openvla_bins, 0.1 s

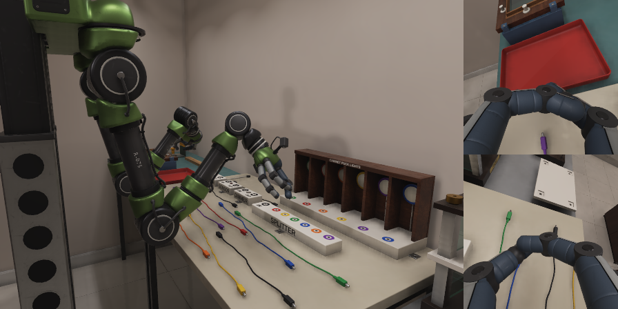R 134 96 786, 30 71 -64, -71 -28 -64, 2, tips 0 -13 146, 12 -13 130, -12 25 147. L -231 -32 1460, -46 43 77, 88 33 34, 0, tips 0 11 146, 12 22 103, -12 -24 146. Base. Camera 419, 0 -98 -19

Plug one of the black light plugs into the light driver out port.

128 128 128 128 128 128 0 128 128 128 128 128 128 128 128 128 128 128 128 127 128 128 0 128 128 128 128 128 128 128 128 128 137 145 129
